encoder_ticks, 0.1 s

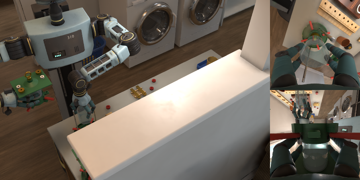R joints 113 90 -112 110 -15 79 3, 364 -225 366, -15 96 -25, -99 -15 0, 70, tips 19 -42 131, 19 44 131, -19 39 131, -19 -39 132. L joints 100 12 -102 96 -81 80 120, 414 -26 190, 0 0 -100, 79 61 0, 53, tips 19 33 131, 19 -35 131, -19 -35 131, -19 34 131. Torso joints 712. Base. Camera 1428 -197 1343, -64 29 -71, 42 91 -2
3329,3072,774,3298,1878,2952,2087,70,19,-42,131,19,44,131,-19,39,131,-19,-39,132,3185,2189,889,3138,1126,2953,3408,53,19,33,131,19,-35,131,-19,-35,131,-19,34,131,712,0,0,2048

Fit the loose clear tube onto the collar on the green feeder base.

3330,3073,775,3299,1879,2953,2089,55,18,-29,130,22,23,130,-16,21,130,-16,-22,130,3139,2175,836,3128,1075,2891,3416,38,18,17,127,19,-10,125,-19,-10,125,-19,13,126,712,0,0,2048
